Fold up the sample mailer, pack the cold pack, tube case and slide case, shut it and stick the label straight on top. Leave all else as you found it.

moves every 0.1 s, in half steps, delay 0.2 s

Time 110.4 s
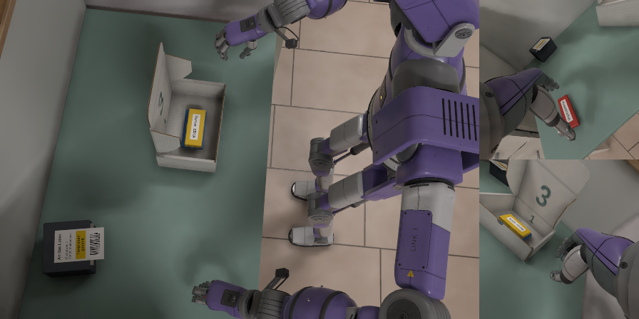C570 R515811439486599498402486489031t515524624i521570625m504570625r487570621e605783488 L510828286498600500595502470096t516512623i521398625m504394625r487393622e586730267

L500512500
hold
hold
hold
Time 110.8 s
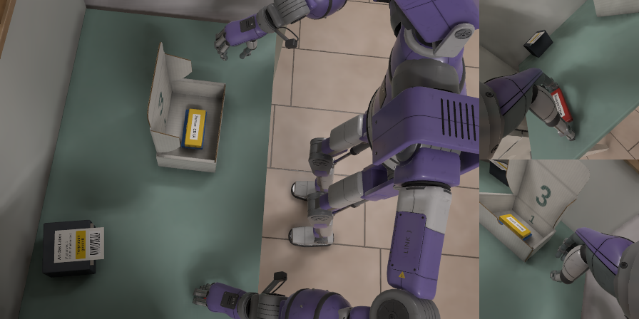C570 R515811439486599498402486489031t515524624i521570625m504570625r487570621e605783488 L510836286498600500595502470096t516512623i521398625m504394625r487393622e585736268

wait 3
Lt499493501i501500500m500503500r500502500
Lt499491501i500506500m500508500r500508500
Lt500491501i500509500m500512500r500511500
Lt500494500i500508499m500511500r500511500
Lt500497500i500499499m500505500r500504500
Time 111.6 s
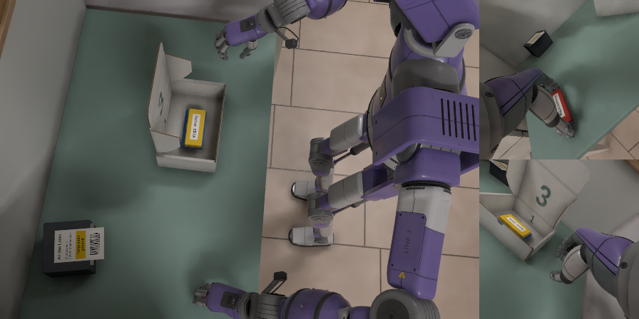C570 R515811439486599498402486489031t515524624i521570625m504570625r487570621e605783488 L510836286498600500595502470092t515506624i521400626m504397625r487397622e585736268

Li500499500m500499500r500505500
Lt500492501i500503501m500501500
Lt500486502i500507501m500503500
Lt500484501i500509501m500506500
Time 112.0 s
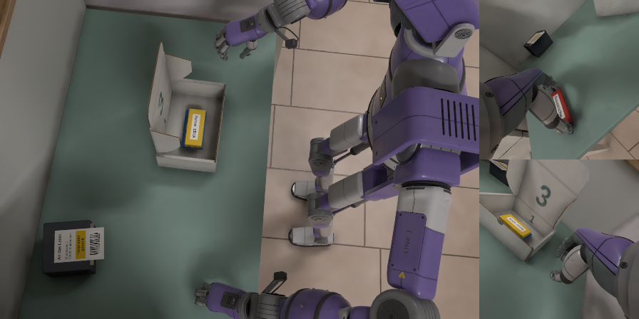C570 R515811439486599498402486489031t515524624i521570625m504570625r487570621e605783488 L510836286498600500595502470083t515503624i521404625m504405625r487406622e585736268

L500492500
L500480500i500509501r500501500
L499452502
L500426509
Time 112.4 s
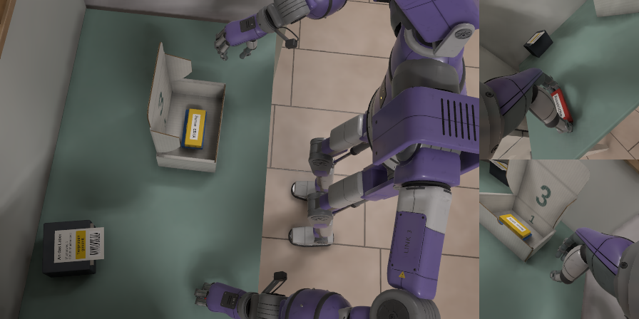C570 R515811439486599498402486489031t515524624i521570625m504570625r487570621e605783488 L510836286498600500595502470080t515500625i521405626m504404625r487409622e585736268

L498416526502498501500
L497420544501496503500
L496426555501496503500
L495432556501496503500
